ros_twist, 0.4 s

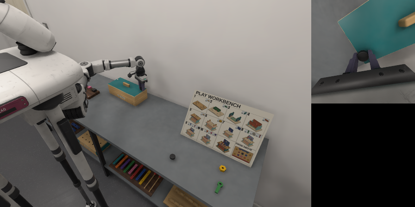R 806 51 934, 0 0 -100, 32 95 0, 30. Base. Camera -51 -714 1651, 64 47 -61, 58 -81 -3

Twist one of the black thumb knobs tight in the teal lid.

twist: {linear: {x: 0.000, y: 0.000, z: 0.000}, angular: {x: 0.00, y: 0.00, z: -0.11}}
gripper: {position: 0.045}
cmd_vel: {linear: {x: 0.000, y: 0.000}, angular: {z: 0.000}}
